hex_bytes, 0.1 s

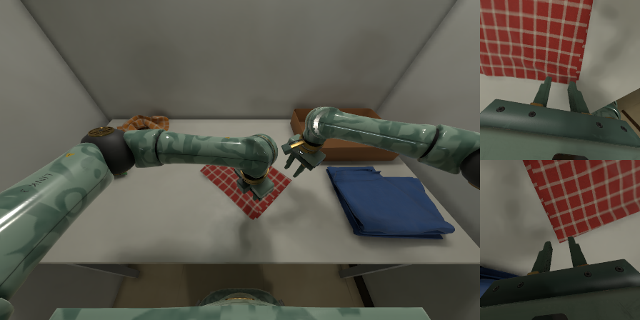R 188 456 352, -14 99 2, -59 -10 80, 32. L 37 451 261, 2 99 14, 61 10 -78, 33. Base. Head 0 49. Camera 552, 0 75 66, 100 0 0

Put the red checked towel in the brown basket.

7BF81A82882681A786B5B82D86F8257DD7DC776B3B800800800800800
